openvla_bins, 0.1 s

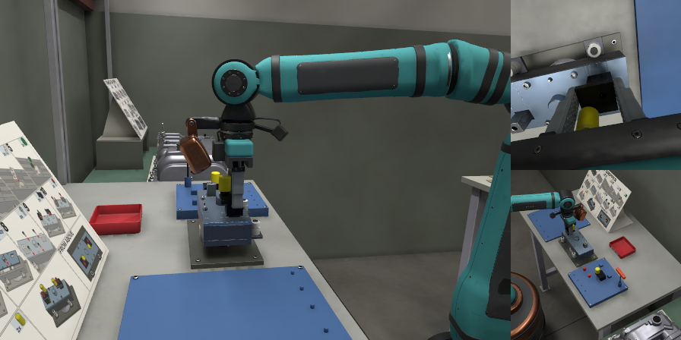R -40 55 802, -3 97 23, 19 23 -95, 46. Camera 1241, 3 -97 -23

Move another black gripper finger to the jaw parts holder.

128 120 127 128 128 128 82
